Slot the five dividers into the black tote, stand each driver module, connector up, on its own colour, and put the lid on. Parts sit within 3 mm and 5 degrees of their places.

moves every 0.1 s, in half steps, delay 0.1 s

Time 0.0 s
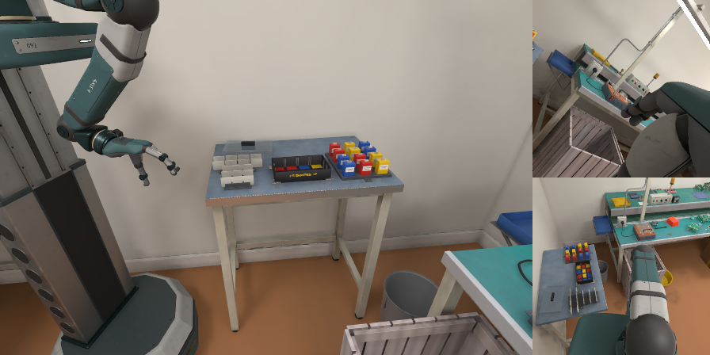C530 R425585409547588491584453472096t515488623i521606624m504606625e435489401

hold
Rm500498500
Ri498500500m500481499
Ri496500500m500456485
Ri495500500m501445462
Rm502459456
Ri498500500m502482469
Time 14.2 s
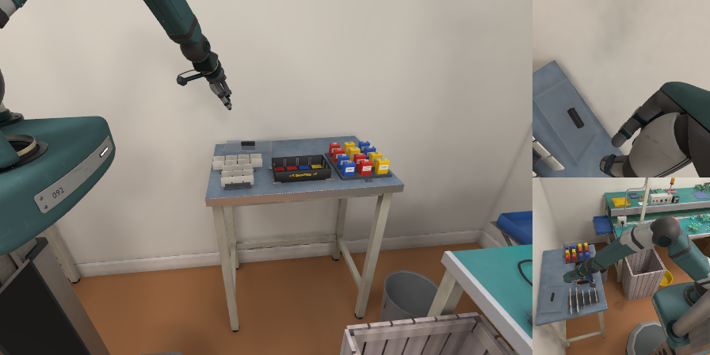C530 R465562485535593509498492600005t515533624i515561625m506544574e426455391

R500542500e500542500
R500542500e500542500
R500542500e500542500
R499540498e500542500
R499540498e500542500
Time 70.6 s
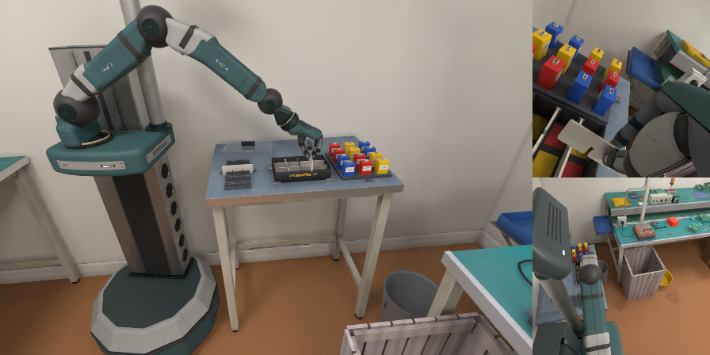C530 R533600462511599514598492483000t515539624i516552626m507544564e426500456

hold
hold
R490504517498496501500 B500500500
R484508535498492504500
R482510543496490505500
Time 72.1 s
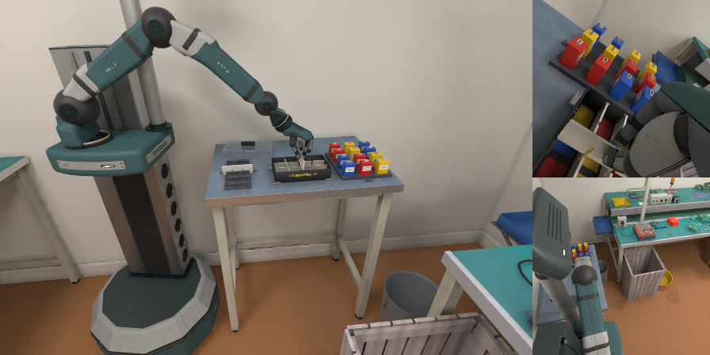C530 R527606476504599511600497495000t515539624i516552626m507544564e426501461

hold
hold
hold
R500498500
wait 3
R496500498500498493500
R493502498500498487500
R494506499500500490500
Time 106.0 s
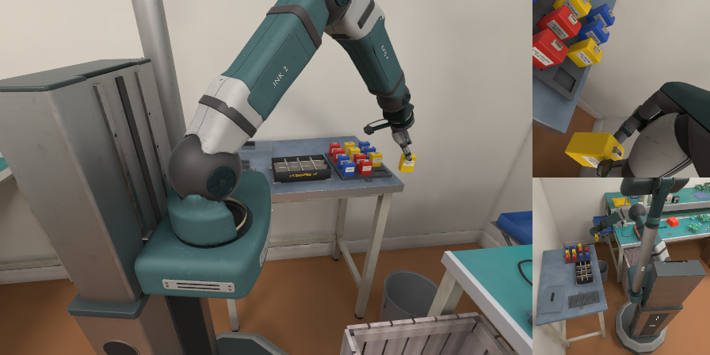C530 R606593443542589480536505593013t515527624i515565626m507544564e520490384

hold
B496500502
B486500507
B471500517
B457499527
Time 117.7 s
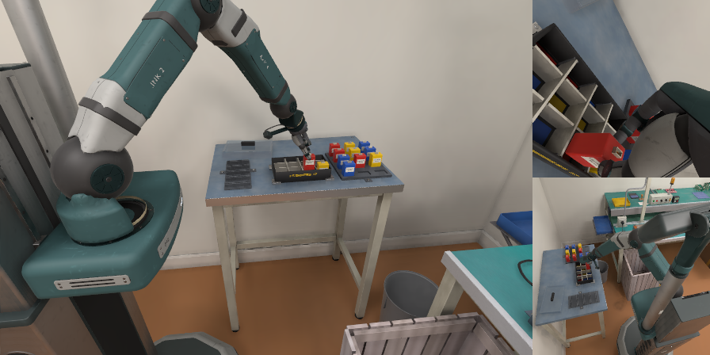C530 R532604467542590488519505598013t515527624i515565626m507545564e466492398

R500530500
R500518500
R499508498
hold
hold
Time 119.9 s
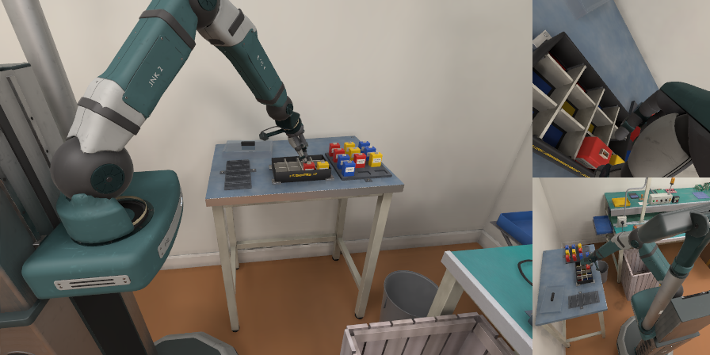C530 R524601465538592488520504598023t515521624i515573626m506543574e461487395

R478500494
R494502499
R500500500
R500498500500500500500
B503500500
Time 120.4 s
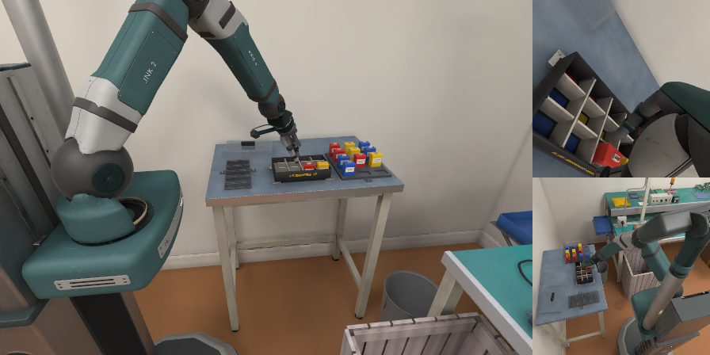C530 R521601464536592488521505598023t515520624i515573626m506543574e460486394

B514500500
B529500500
B542500500
B552500500
B557500500
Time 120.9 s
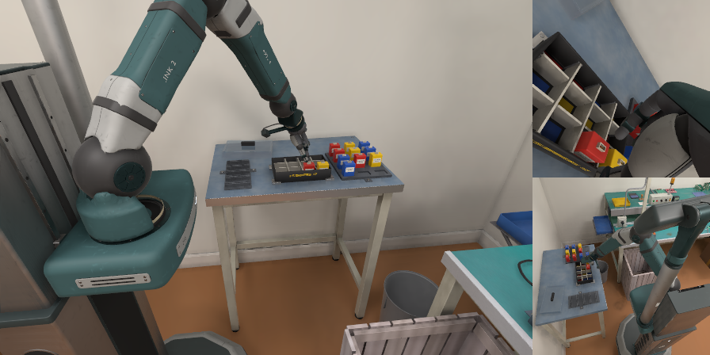C530 R535601465536592488521505598023t515520624i515573626m506543574e477486395

B558500501
B555500501
B548500500
B536500500
B521500500
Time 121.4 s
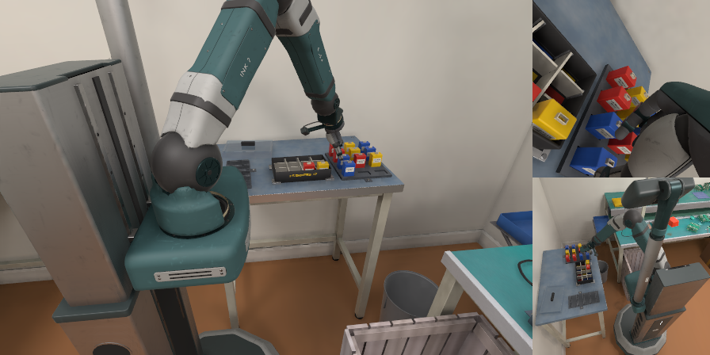C530 R565601467536593488521505598023t515520624i515573626m506543574e504486397

hold
R496498498
hold
hold
hold
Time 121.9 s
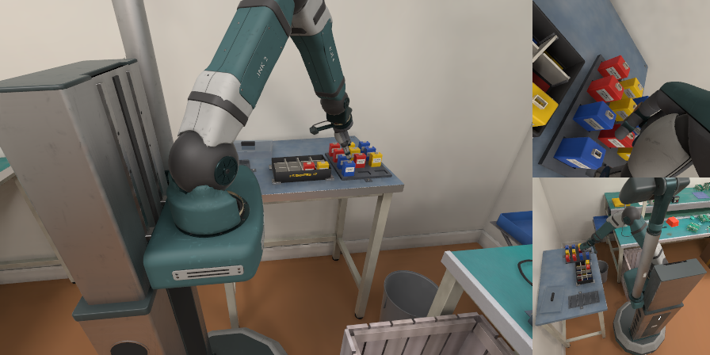C530 R566601467536592488521505598023t515520624i515573626m506543574e505486397

hold
R504520499
R508540501
R506544501
R502532499
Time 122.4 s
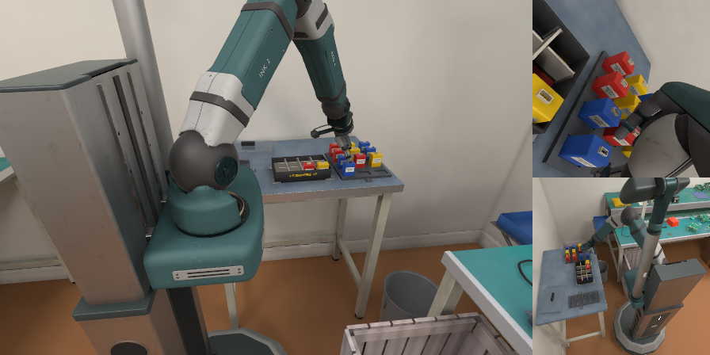C530 R568607467536592487521505598023t515520624i515573626m506543574e508489400

R500516497
R500506500
hold
Rt500505500i500494500
hold
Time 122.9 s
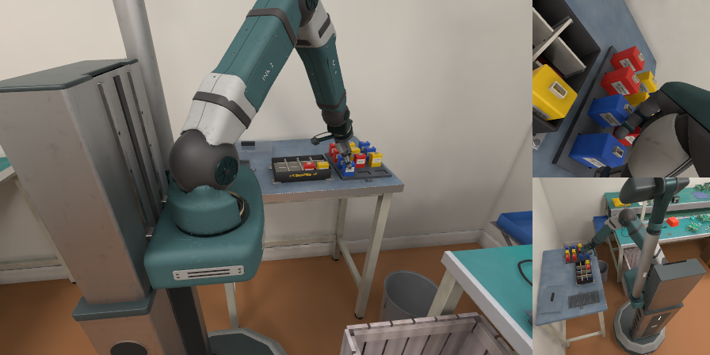C530 R568609467536592488521505598022t515521624i515572626m506543574e509491401

Rt500505500i500494500
Rt500504500i500494500
Rt500504500i500494500
Rt500499500i500498499
Rt500503499i500495498m500500499
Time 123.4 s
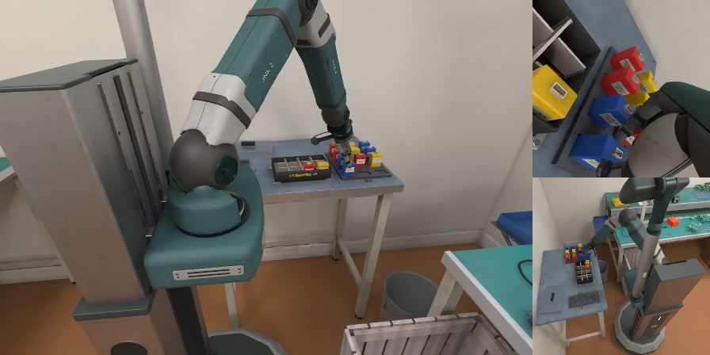C530 R568609467536592488521505598014t515525625i515565626m506543574e509491401

Rt501507499i501493498m500500497
R502498499t501508498
R502488499m500500497
R500472500i501493498m500500497
R499450498t500506499m500500497
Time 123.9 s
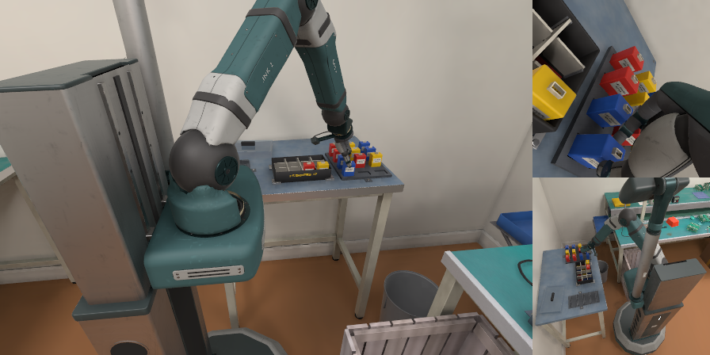C530 R568608467536592488521505598013t516527624i515565626m507543571e508489400

R496432501m500500497
R478434507500496500500
R462448513500494500500m500500497
R471472512
R491490504498498501500
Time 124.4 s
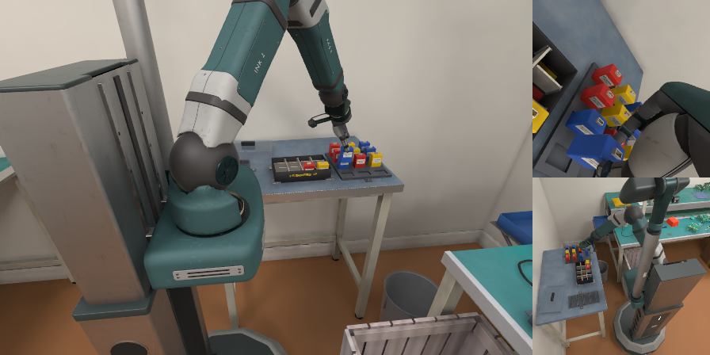C530 R562593469537592489518504598013t516526624i516564625m507544566e501482395

Rm500501498
R500500500500500500500
hold
hold
hold
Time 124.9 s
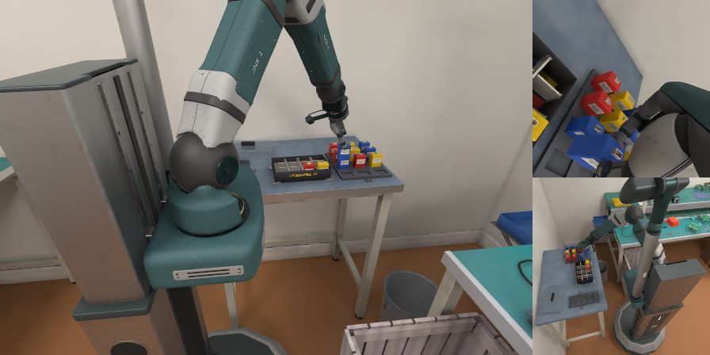C530 R562593469536592489518505598013t516526624i516564625m507545564e501482395

B492500500
B479500500
R494496499 B465500500
B453500501
B445500501
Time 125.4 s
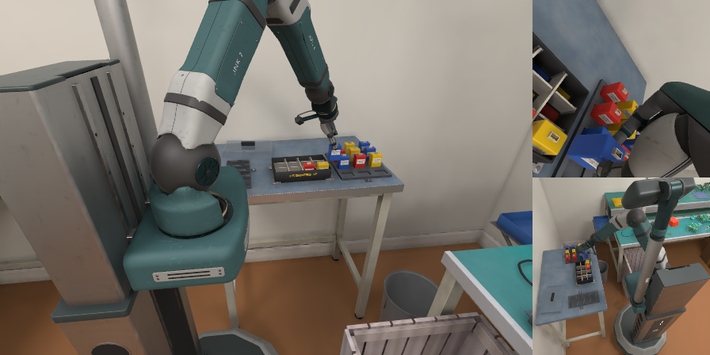C530 R549593468536593489518505598013t516526624i516564625m507545564e487482394

B441500501
B441500501
B445500500
B453500500
B465500500
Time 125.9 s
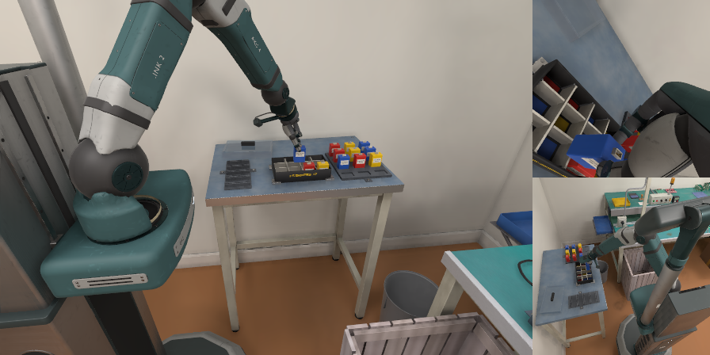C530 R518592466537592489518505598013t516526624i516564625m507545564e458482392

B479500500
hold
hold
hold
hold
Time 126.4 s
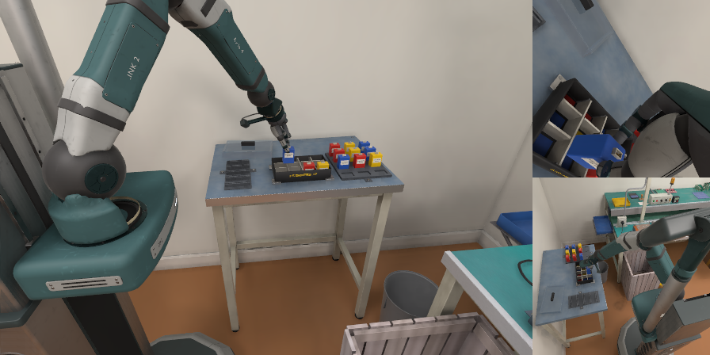C530 R514593466536593489518505598013t516526624i516564625m507545564e452482391

hold
hold
R524504502499500498500
R544508505496500495500
R537518502
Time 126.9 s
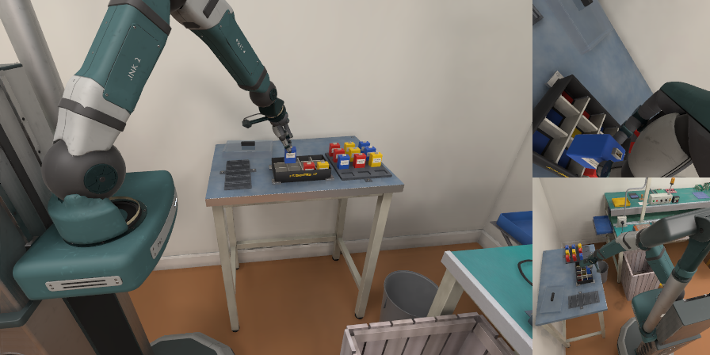C530 R519594467538592488518506598013t516526624i516564625m507545564e455484393

R516526501
R502538499
R502546499
R502552499
R500546500
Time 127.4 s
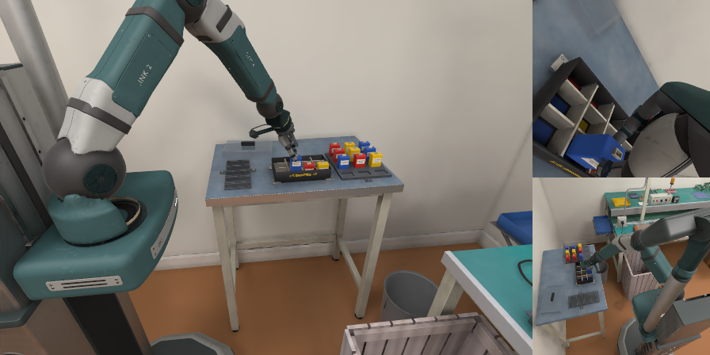C530 R520604466538592487518506598013t516526624i516564625m507545564e459489397

R498534501
R498520501
R500510500
Rt499507499i501494499
hold
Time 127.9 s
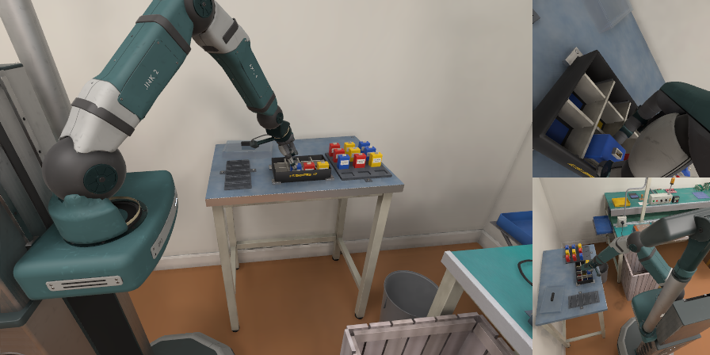C530 R520609467538592488518506598013t515526624i516564625m507545564e461492399

hold
Rt500505499i501495499
Rt500501500i500498500
Rt500499500i500501500
Rt500497500i500503500
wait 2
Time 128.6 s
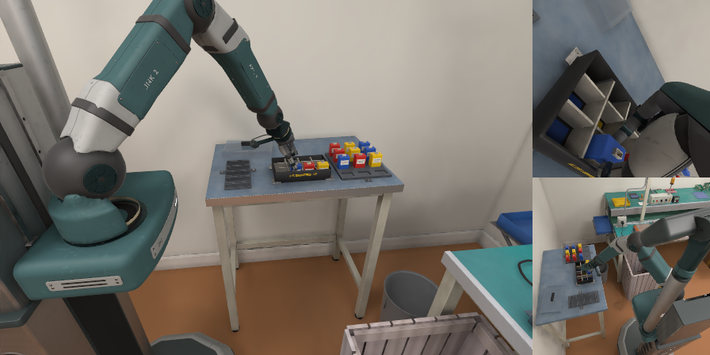C530 R520609467538592488518506598017t515524624i516568626m507545564e461492399

R500498500t501501500i500502500m500499503
Rm500500506
Rt500501500m500499507
Rm500500506
Rm500500502
R499496498m500500502
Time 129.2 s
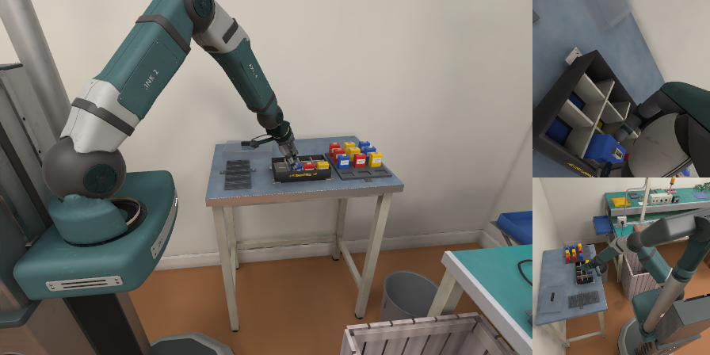C530 R520609467538592488518506598017t515524625i516569626m507544572e461492399

R499492498
R500484500
R500476503t500496500i499504500
R496466515501502504500m499500501
R494464532502504506500
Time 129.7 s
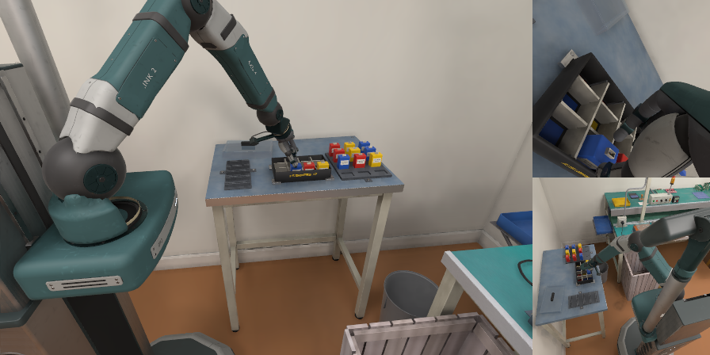C530 R520604468537592488518506598021t515522625i515572626m507543573e459490398

R490476547502504509500
R490488553503506510500
R492496536
hold
Ri500500499
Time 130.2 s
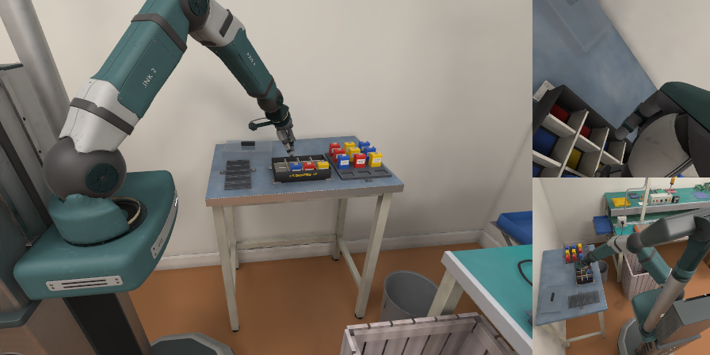C530 R518601477531594488521505598023t515521625i515573626m506543574e458491401

hold
hold
B508500500
B521500500
B535500501
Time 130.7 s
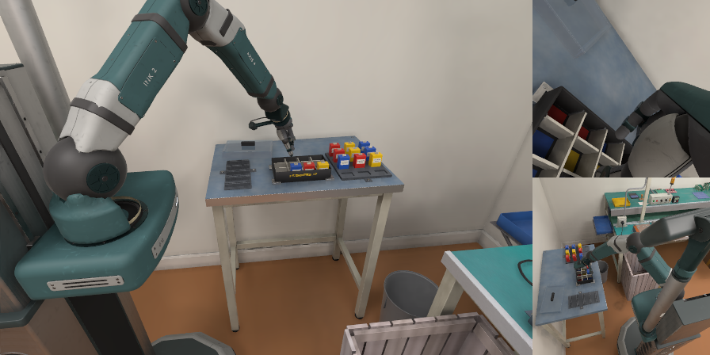C530 R523601478531594489521505598023t515521624i515573625m506543574e462491401

B547500501
B556500501
B560500502
B559500502
B555500502
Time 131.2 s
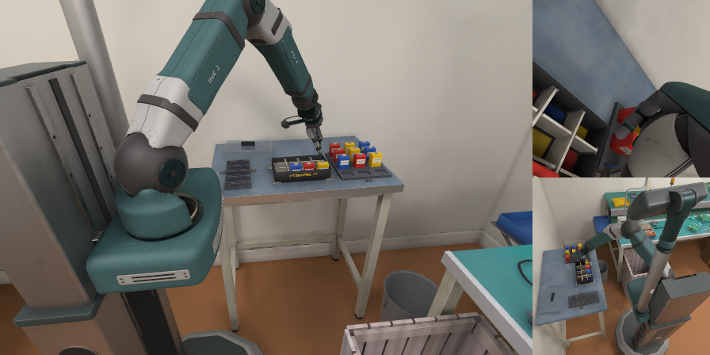C530 R550601480531594489520505598023t515521624i515573625m506543574e491491403

R498498501500500500500 B547500501
B535500501
B521500500
R496498498
hold
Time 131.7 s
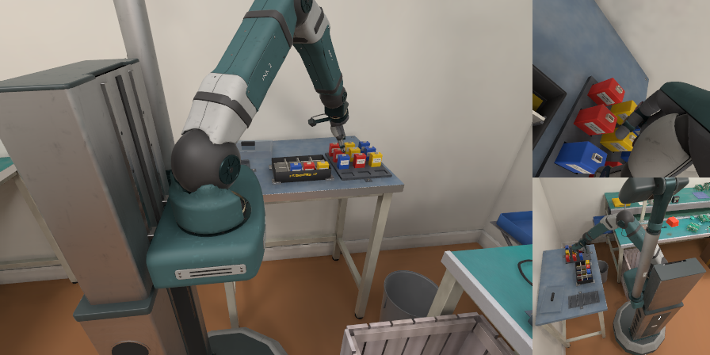C530 R565601482531594489520505598023t515521624i515573625m506543574e507491405

hold
hold
hold
hold
R505520496500502500500
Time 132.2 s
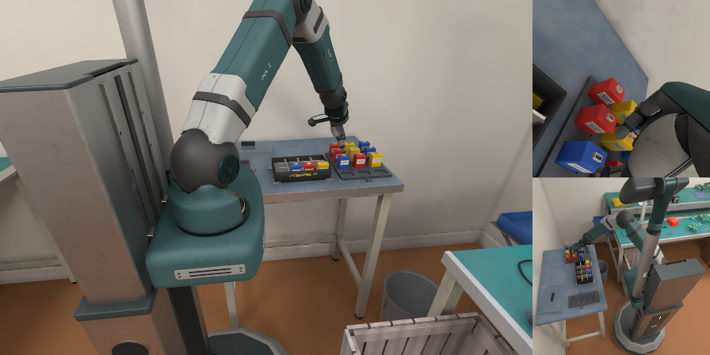C530 R565601482531594489520505598023t515521624i515573625m506543574e506491405

R512540493
R509542496
R502532499
R500518500
hold
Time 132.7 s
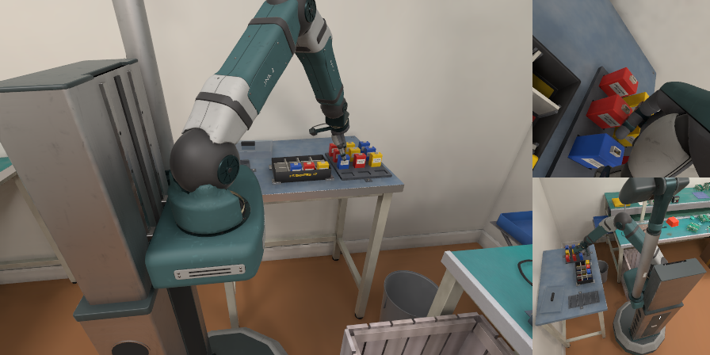C530 R567609481531594488521505598023t515520624i515573625m506543574e509496407

hold
Rt500505500i500496500
hold
Rt500505500
Rt500505500i500496500
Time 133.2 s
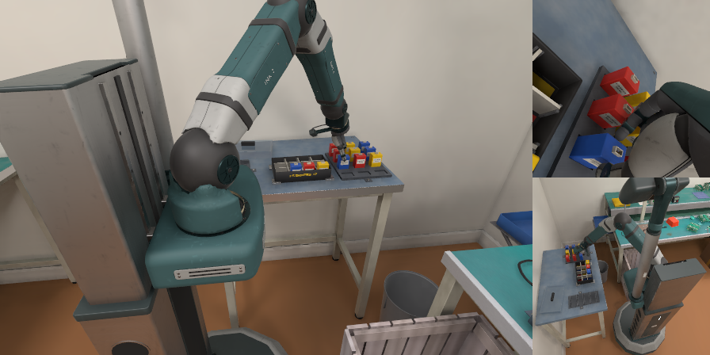C530 R567609481531594488521505598017t515525624i515570625m506543574e509496407

Rt500504500i500496500
Rt500505500i500496500
Rt500501500i499500500
Rt500504499i500496499m500500499
R499498498t501506498i501494498m500500497
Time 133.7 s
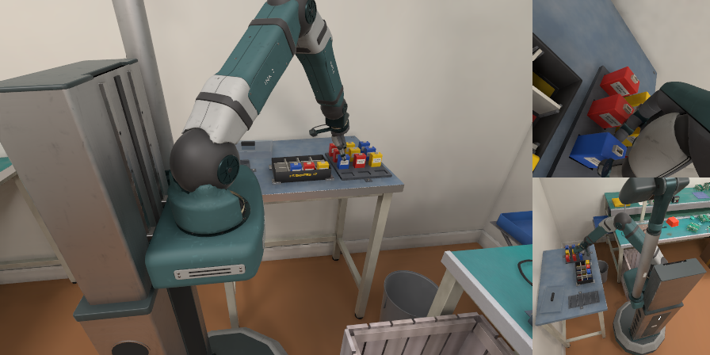C530 R567609481531594488521505598012t515529625i515568625m506543573e509496407

R500486500t500506498
R500468500t500506499i501493499m500500497
R500438500t500506499m500500497
R495420496m500500497
R470432477m500500497
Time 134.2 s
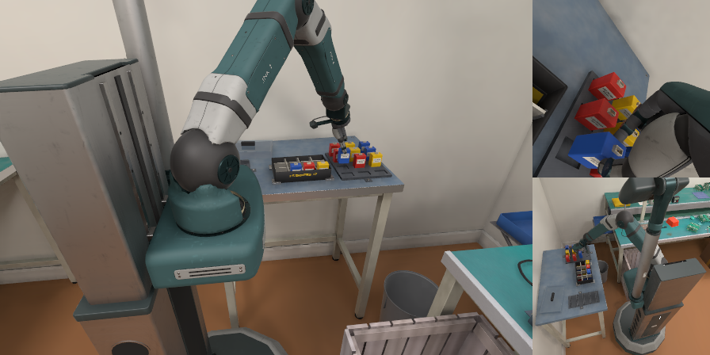C530 R566596480531594489521505598011t515529624i516567625m506543568e506490403

R443460458500496500500
R425482444500494500500m500500497
R424494442
R452500463500498500500
R483502488498498501500
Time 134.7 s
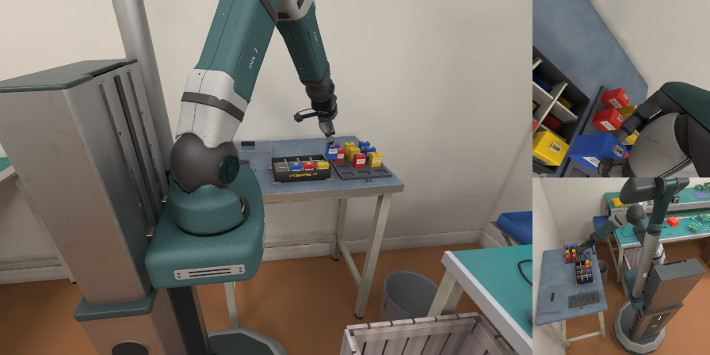C530 R550592468532594491518504598011t515529624i516567625m506543565e496479393

hold
hold
R499498498 B499500500
B492500500
Rm500501499 B479500500
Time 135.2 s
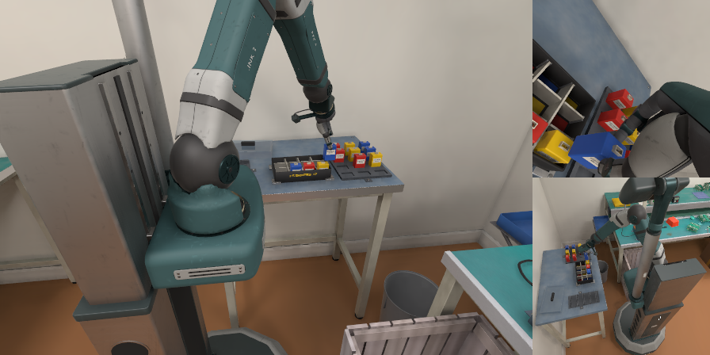C530 R548593468531594490517505598011t515529624i516567625m506543565e495479393

B464500500
B451500500
B444500500
B443500500
B446500500
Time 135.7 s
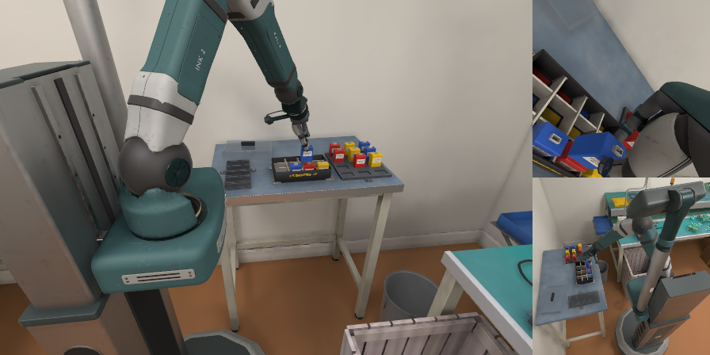C530 R521592466531594490517505598012t515529624i516567625m506544564e470479391

B453500500
B464500500
B479500500
hold
hold
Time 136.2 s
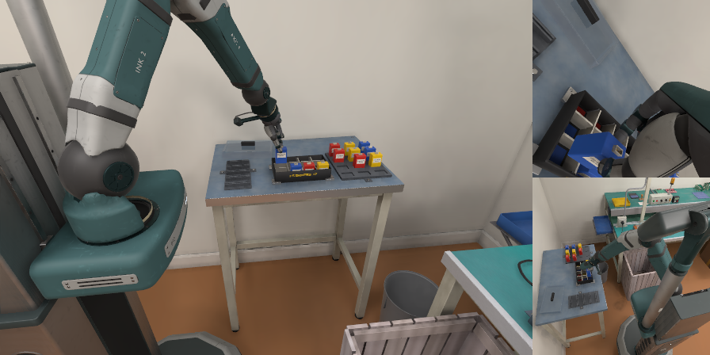C530 R508592465531594490517505598012t515529624i516567625m506544564e454479390

hold
hold
R498518497502500499500
R499540496503500498500
R499552498
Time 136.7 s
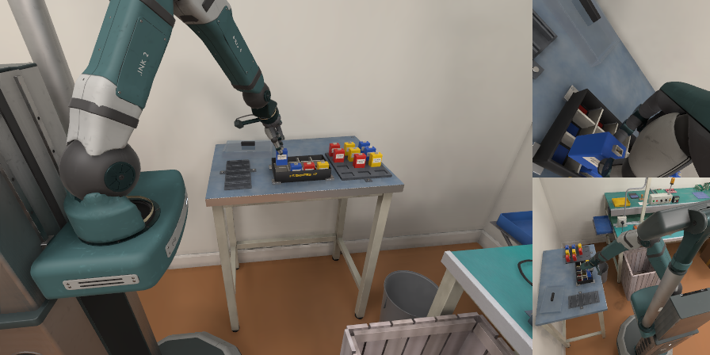C530 R508597465532594491517504598012t515529624i516567625m506544564e455480392

R499552498502500499500
R499546498
R500538500
R500528500
R500518500
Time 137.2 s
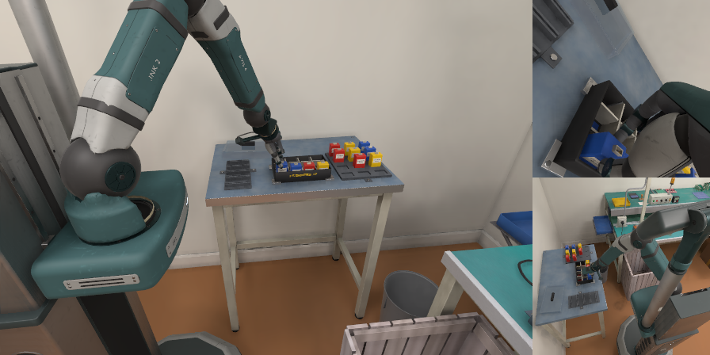C530 R508609465533594491517503598012t515529624i516567625m506544564e459485397

R500508500
hold
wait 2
Rt500503499i500497499
Rt501500500i500499500
Rt500498500i500502500
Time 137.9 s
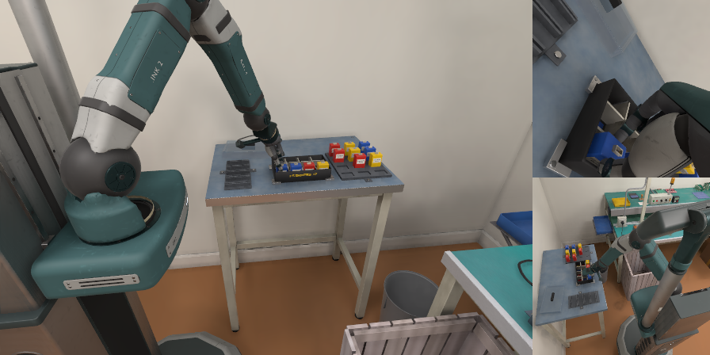C530 R508609465533594491517503598013t516528625i515568625m506544564e460486398

Rt500498500i500502500
hold
hold
Rt500498500i500499500m500499505
Rm500500506
R499496498m500500506
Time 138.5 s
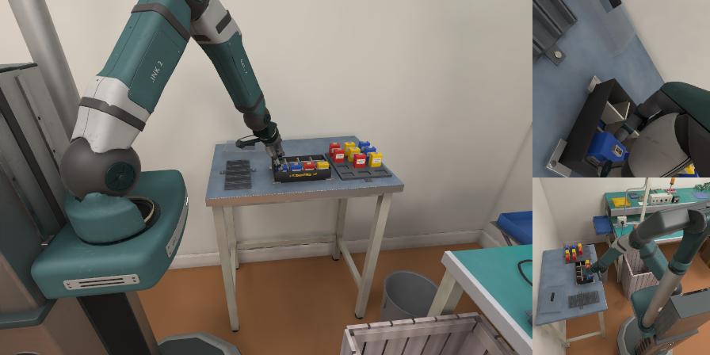C530 R508609465533594491517503598016t516525624i515569625m506544568e460486398

R499494498m500500502
R500488500m500500502
R500480500m500500502
R519472508500502500500t500495500i500504500
R552466523499504498500m500500502
